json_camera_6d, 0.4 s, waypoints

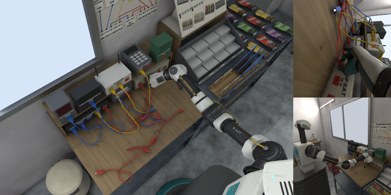R 13 -96 1335, -51 -10 86, -74 56 -37, 2, tips 15 34 124, 16 58 126, 6 45 63, -10 43 56, -22 42 51. Base. Camera 1967, 5 -50 -86
{"arm": {"position": [0.013, -0.096, 1.335], "rotation": [0.441, 0.824, 0.357, -0.741, 0.558, -0.372], "gripper": 0.002, "thumb": [0.015, 0.034, 0.124], "index": [0.016, 0.058, 0.126], "middle": [0.006, 0.045, 0.063], "ring": [-0.010, 0.043, 0.056], "little": [-0.022, 0.042, 0.051]}, "base": [0.000, 0.000, 0.000]}

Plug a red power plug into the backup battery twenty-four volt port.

{"arm": {"position": [0.013, -0.096, 1.335], "rotation": [0.441, 0.823, 0.357, -0.742, 0.558, -0.372], "gripper": 0.014, "thumb": [0.015, 0.026, 0.124], "index": [0.015, 0.068, 0.125], "middle": [0.006, 0.042, 0.068], "ring": [-0.010, 0.042, 0.060], "little": [-0.022, 0.041, 0.054]}, "base": [0.000, 0.000, 0.000]}
